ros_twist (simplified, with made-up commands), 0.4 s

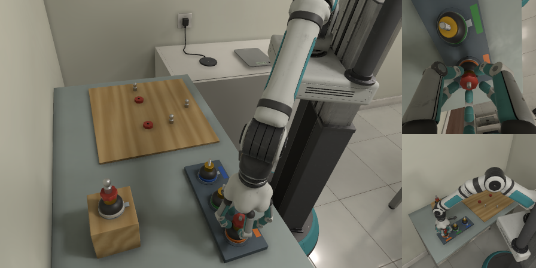R 286 582 77, 0 0 -100, -64 76 0, 43, tips 0 -29 146, 29 -10 146, 17 24 147, -18 24 146, -28 -9 146. Base. Camera 410 992 668, -2 -77 -64, -100 -5 8

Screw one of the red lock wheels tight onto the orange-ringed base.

twist: {linear: {x: -0.001, y: 0.000, z: 0.002}, angular: {x: 0.00, y: 0.01, z: 1.95}}
gripper: {position: 0.043}
thumb: {thumb_x: 0.000, thumb_y: 0.000, thumb_z: 0.000}
index: {index_x: 0.000, index_y: 0.000, index_z: 0.000}
middle: {middle_x: 0.000, middle_y: 0.000, middle_z: 0.000}
ring: {ring_x: 0.000, ring_y: 0.000, ring_z: 0.000}
little: {little_x: 0.000, little_y: 0.000, little_z: 0.000}
cmd_vel: {linear: {x: 0.000, y: 0.000}, angular: {z: 0.000}}
